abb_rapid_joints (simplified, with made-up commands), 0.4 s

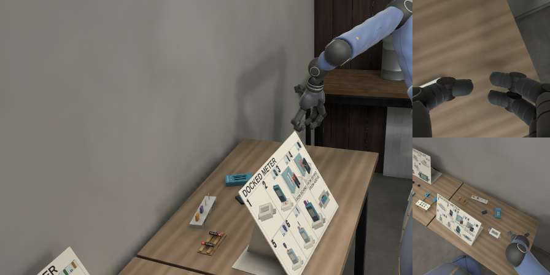R joints 159 41 -121 130 -80 35 -73, 552 -254 159, 22 -14 -97, -50 -87 1, 21, tips 0 -23 159, 15 21 160, -15 21 160. Torso joints 380. Base. Camera 170 1406 894, 40 -82 -40, -91 -40 -10
MoveAbsJ [158.5,41.0,-121.0,130.1,-80.3,34.6,-72.9], v10, fine, tool0;
g_MoveTo 21.4;
Set_thumb [0.0,-23.0,158.5];
Set_index [15.2,20.9,159.7];
Set_middle [-15.2,21.0,159.7];
Set_torso [380.2];
Set_base [0.0,0.0,0.0];

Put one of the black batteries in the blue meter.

MoveAbsJ [159.1,40.8,-121.0,129.6,-80.5,35.2,-73.4], v50, fine, tool0;
g_MoveTo 21.1;
Set_thumb [0.0,-22.5,157.8];
Set_index [15.2,21.0,159.7];
Set_middle [-15.2,21.2,159.7];
Set_torso [355.2];
